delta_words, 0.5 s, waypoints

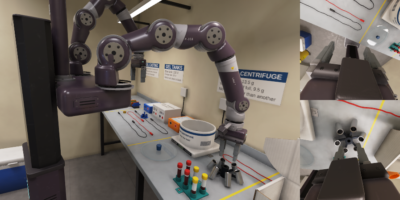R 345 360 606, 0 100 0, 75 0 -66, 42. L -71 111 1011, 0 100 0, 64 0 -77, 94. Base. Camera 464, 1 23 97, 100 -5 0

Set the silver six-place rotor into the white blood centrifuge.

R left 2 down 65 away 4 cw 1 L right 0 B500500500
